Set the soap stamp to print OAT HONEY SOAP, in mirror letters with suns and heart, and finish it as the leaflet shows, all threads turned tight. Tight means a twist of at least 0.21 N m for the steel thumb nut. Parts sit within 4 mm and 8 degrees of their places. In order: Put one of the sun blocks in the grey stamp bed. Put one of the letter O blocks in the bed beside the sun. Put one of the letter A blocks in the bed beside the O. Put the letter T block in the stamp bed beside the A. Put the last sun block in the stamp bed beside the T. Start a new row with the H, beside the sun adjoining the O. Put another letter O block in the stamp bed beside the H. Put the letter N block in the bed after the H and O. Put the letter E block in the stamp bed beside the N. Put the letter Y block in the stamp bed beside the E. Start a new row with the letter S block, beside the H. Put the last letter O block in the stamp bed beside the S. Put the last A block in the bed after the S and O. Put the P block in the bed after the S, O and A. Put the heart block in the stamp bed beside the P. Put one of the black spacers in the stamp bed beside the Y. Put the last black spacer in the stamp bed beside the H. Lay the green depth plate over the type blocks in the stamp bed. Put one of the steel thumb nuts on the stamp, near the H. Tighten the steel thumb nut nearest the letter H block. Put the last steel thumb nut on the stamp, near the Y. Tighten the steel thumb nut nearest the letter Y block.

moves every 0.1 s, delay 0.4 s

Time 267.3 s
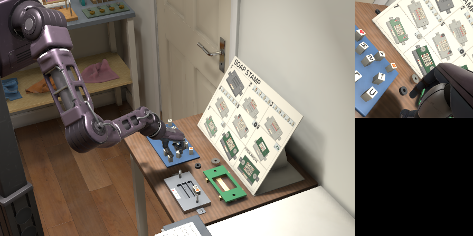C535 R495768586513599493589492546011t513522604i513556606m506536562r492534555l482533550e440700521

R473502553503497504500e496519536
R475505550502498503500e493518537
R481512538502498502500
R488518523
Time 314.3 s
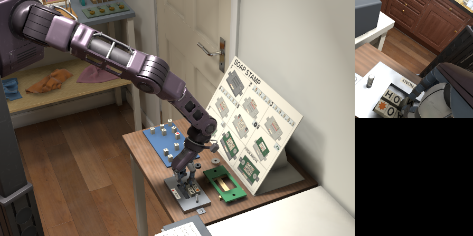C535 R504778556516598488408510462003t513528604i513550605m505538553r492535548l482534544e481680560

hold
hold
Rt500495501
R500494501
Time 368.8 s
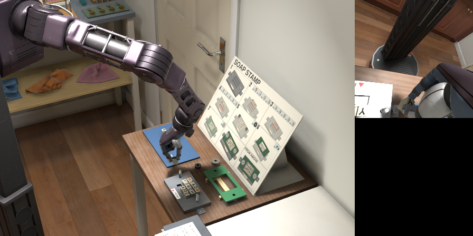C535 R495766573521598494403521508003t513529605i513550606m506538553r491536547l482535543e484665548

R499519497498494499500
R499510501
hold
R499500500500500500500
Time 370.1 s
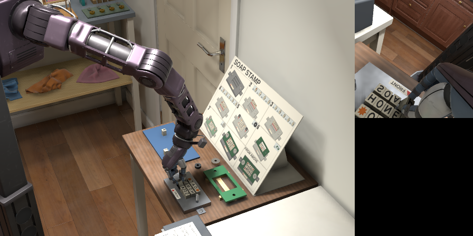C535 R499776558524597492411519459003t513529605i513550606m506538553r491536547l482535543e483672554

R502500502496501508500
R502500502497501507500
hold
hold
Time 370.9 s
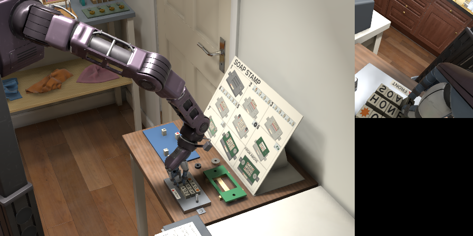C535 R499777558515598488409509460003t513529605i513550606m506538553r491536547l482535543e482677559

Rt500496500i499504500
Rt500494500i500505499m500500502r500500501l500500501
Rt500493500m500499505r500499504l500499503
R499500501t500493500m500499504r500499503
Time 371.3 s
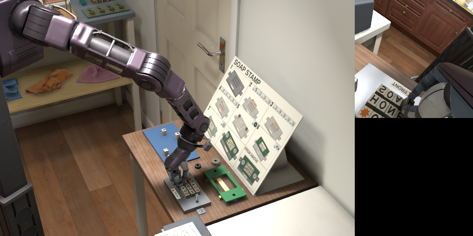C535 R499777557515598488409509460003t513528605i513551606m506538553r491536547l482535543e482677559

Rt500493500i500501500m500499505r500499505l501498504
R499494501i500499500m500500503r500499504l500500503
R500484501t499494501m500501503r500499504
R499477505501505500500t499498501m500500502r500500502l500500501
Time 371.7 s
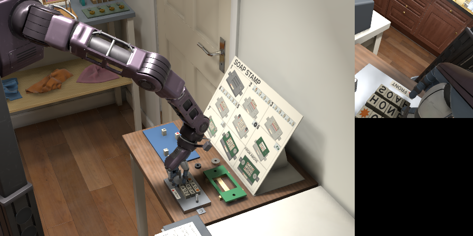C535 R499777557515598488409509460008t513526604i513556605m506538555r491535549l482535544e482677558

R498477514502513500500t500502500l500500501
R497483524504522499500t500503500r500500501
R497491533506530498500m499500501
R497496536507537498500l501500501
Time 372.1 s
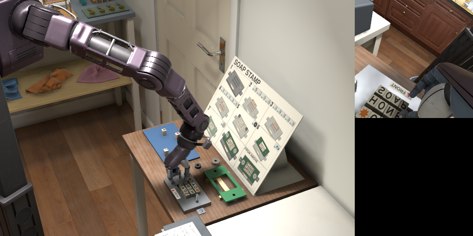C535 R499775558516598488409510460014t513520604i513556605m506537559r492534554l482534548e483674557

R498499535507540498500t500501500m500500501
R498500532507541498500
R497500530507541498500l500499501
R497499529507541498500m500500501
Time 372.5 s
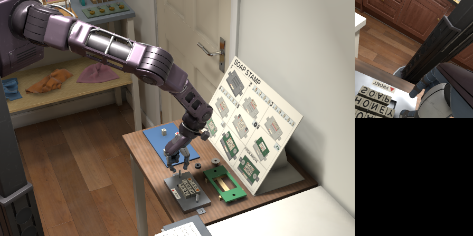C535 R499768566514598489402513486012t513522604i513556605m506537561r492534555l481534549e484670554

R497499528507541498500
R498499529507542498500
R498500527506542499500
R498500527506542499500
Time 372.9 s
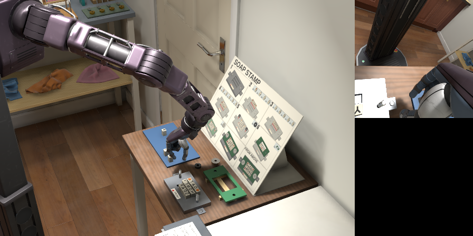C535 R499768580511599491410514542011t513522604i513556605m506537562r492534556l482533550e483670551

R497500527506542499500
R497499527506542500500
R497499528505542500500
R497500529504541500500
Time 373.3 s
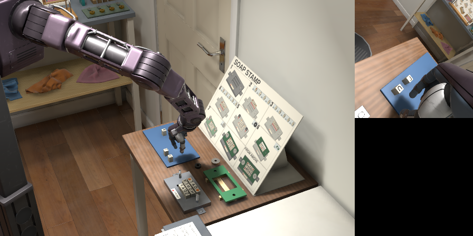C535 R498768591509599493447510584011t513522604i513556605m505537562r492534556l482533551e482669546

R497500531504541500500
R497500532504541500500
R497499534504541501500
R497502535503539501500
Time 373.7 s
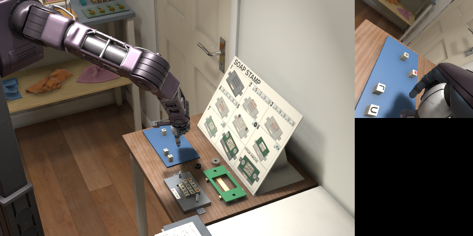C535 R498768601506600496502504600011t513522604i513556605m505537562r492534556l482533551e482669546

R497506535502535501500
R497513529501528501500
R498518518501518500500
R499517508501510499500
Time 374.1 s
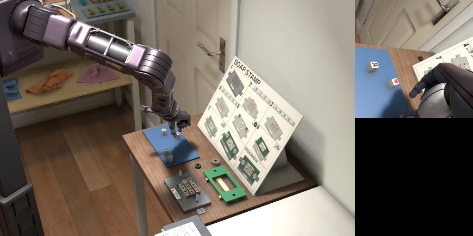C535 R498768614503600499556499583011t513522604i513556605m505537562r492534556l482533551e483671554

R499509502
R499502501500501500500
hold
R499499500
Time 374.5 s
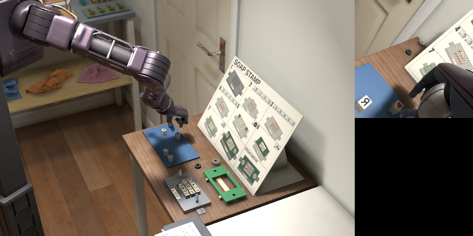C535 R497772625501600500584499555011t513522604i513556605m505537562r492534556l482533551e481680566

R499500500
R499505500500501500500
R499510500500503500500
R499510500
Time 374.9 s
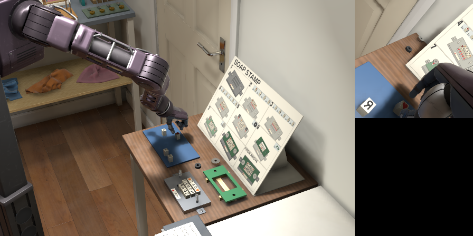C535 R497775626501600501586499552011t513522604i513556605m505537562r492534556l482533551e480682567

R499507500
R499503500
hold
hold
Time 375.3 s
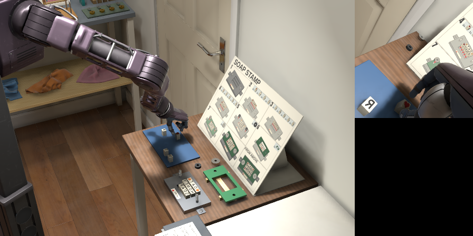C535 R497777626501600501586499550011t513522604i513556605m505537562r492534556l482533551e480683568

hold
Rt500505500i500496500
hold
Ri500496500
Rt500504500i500496500
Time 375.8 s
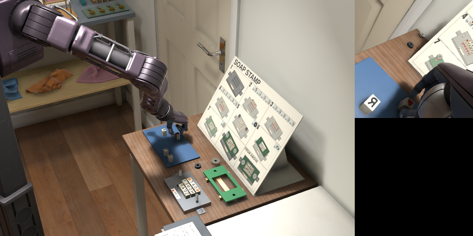C535 R497779626501600501587499549011t513522604i513556605m505537562r492534556l482533551e479685569

Rt500504500i501495500
Rt500501500i500499500
Rt500505498i501495498m500500499r500500499l500500499
Rt500509497i501491497m500500497r500500497l501500498
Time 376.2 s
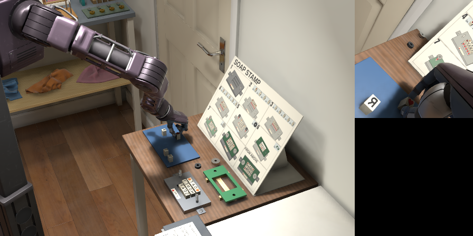C535 R497779626501600501587499549005t513527604i513552605m505537563r492534556l482533551e479685569

Rt501512496i502489496
Rm500500497l501500498
R499494500t502512496i502489496m500500497r500500498l501500498
R499484500r500500498
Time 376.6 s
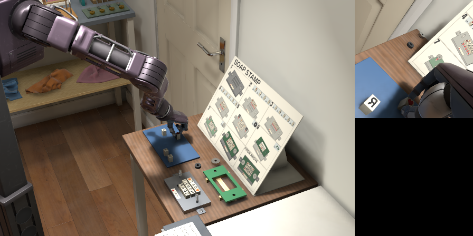C535 R497779626501600501587499549003t513528604i513551605m505537562r492534555l482533550e479685569

R499474495500500499500m500500497r500500498l500500498
R499468484500501498500
R499471468499501496500m500500498r500500498l500500498e507478468
R499482452499502495500m500500498r500500498e503481462
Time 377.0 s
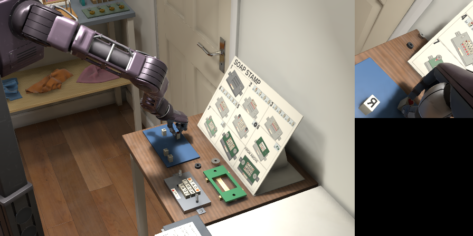C535 R497778626501600501587499550002t513529604i514550605m506537558r492533552l483533547e479685568

R499493442498502493500
R499499438498503493500m500500498r500501498l500501499
R498500439498503492500
R498500439498503492500
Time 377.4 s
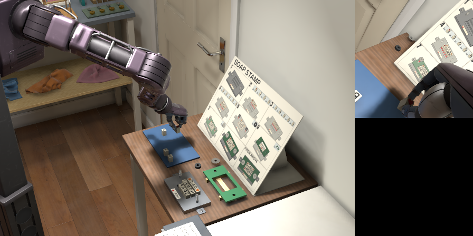C535 R497766617505600500587496549002t513529604i514550605m506537556r492533550l482533545e482677560

R498500439498503491500
R499500440499503492500m500501499r500501499l500501499
R499505444499502493500
R500512449499502495500e495500491
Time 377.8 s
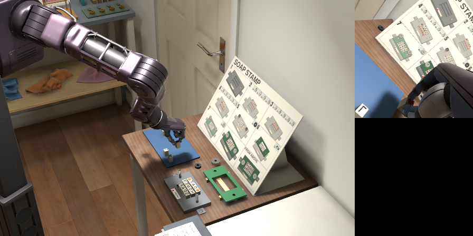C535 R497766593515599497588488545002t513529604i514550605m506537553r492534548l482534544e480673544

R500519463499502496500e497509501
R500523482r499501499
R499520494
R499511500
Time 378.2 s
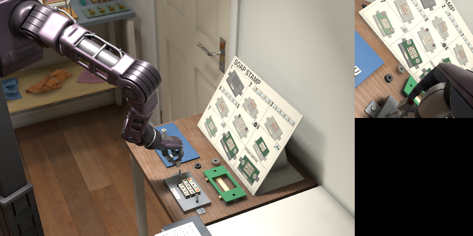C535 R497767569525597494588479543003t513529604i514550605m506538553r492535547l482535543e476669533

hold
hold
hold
hold
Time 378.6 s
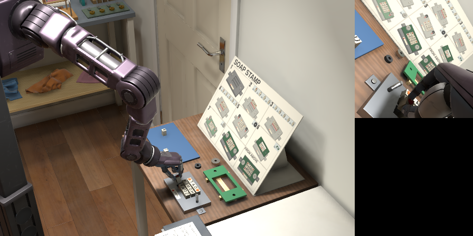C535 R497775562528596494588477542003t513529604i514550605m506538553r491536547l482535543e475674535

hold
R500500502
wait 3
R501502499500501499500
R503504498500502499500
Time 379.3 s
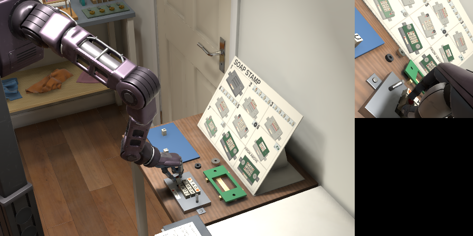C535 R497775562528596493588477541003t513529604i514550605m506538553r491536547l482535543e474675535

R502504498
R500503500
R497502500
R497501499
R499501500498500505500
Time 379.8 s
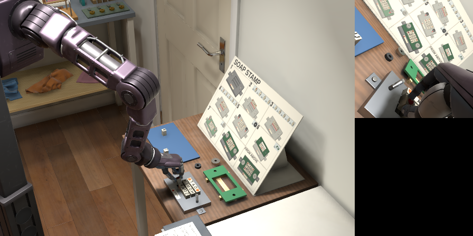C535 R498776561528596493589477540003t513529604i514550605m506538553r491536547l482535543e474676536

R502501502496501509500t503511496
R503500502496501507500
hold
hold
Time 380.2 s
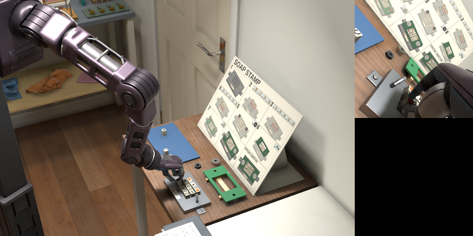C535 R497777561528596493589477540003t513529604i514550605m506538553r491536547l482535543e474677536

R499499501
hold
Rt500506498i500494498
Rt499500500i500499500
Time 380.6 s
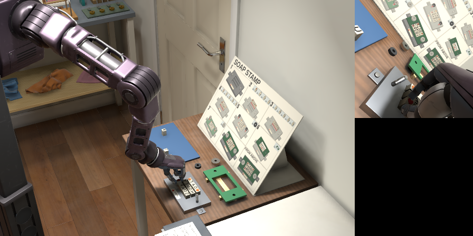C535 R498778561520597489591486540003t514529604i514550605m506538553r491536547l482535543e475675536

Rt500498500i500502500
Rt500496500i500504500
hold
Ri500503500
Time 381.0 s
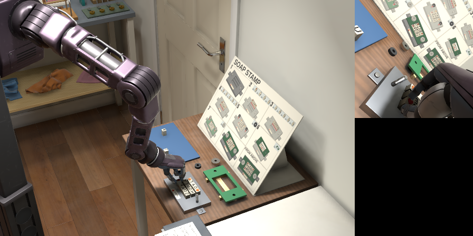C535 R498777561520597489591486540003t514529604i513550605m506538553r491536547l482535543e475675536

Ri500503500
hold
R500494501i500503501
R500485501i500503501
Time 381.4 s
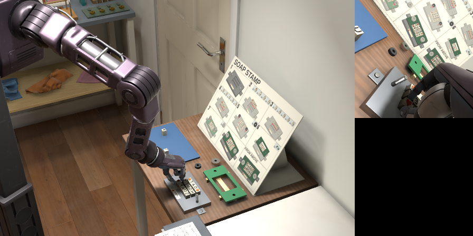C535 R498777561520597489591486540008t514525604i513553605m506538552r491536547l482535543e475675536

R500476501502500504500m500499502r500500501l500500501
R500472500505500510500t499499500m500500505r500498505l500499503
R501471499507500514500i499500500m500500505r500499504
R501473499508500514500m500500505l501499504
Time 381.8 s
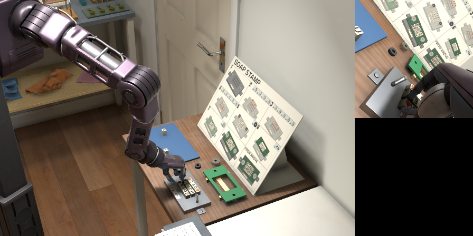C535 R498777561520597489591486540009t514524604i513555605m506538552r491536547l482535543e475674535

R501480500506500510500r500500502l501499503
R500489501l501499503
R499497502501500502500t499499501m499500502r500500502
Rr500500502
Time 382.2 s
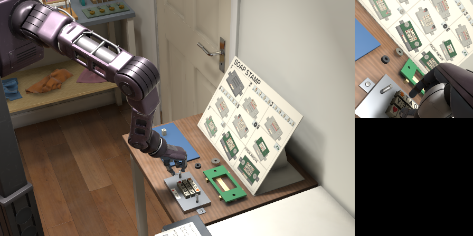C535 R498767561510599494592493539011t513524604i513556605m506538557r491534550l481534545e475663528

Rl500500501
Rm500500501r500500502 B501501500
Rm500500501 B506505504
B517514510
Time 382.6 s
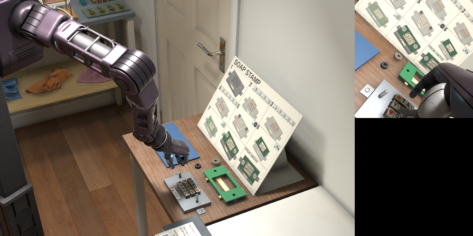C535 R498762561500600500592500539011t513523604i513556605m506537560r491534553l482533549e473657524

Rm500500501 B529524516
B538531521
R500499507 B543536525
B545538526
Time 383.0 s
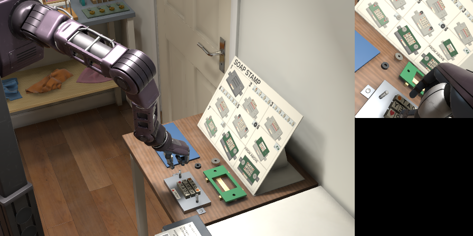C535 R498762562500600500592500539012t512522605i513556605m505537561r491534555l482533550e473657526

B543536525
B537530521
B527522516
B515512509
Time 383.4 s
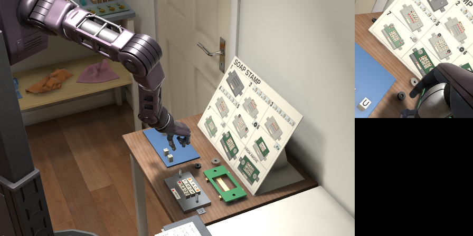C535 R499762589500600500590500544012t512522605i513556605m505537562r491534555l482533550e477657551

hold
hold
hold
hold
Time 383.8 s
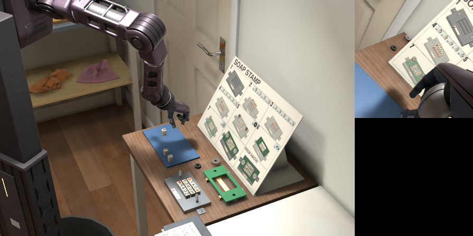C535 R499762618500600500587500550012t512522605i513556605m505537562r491534555l482533550e479657578

hold
hold
hold
hold
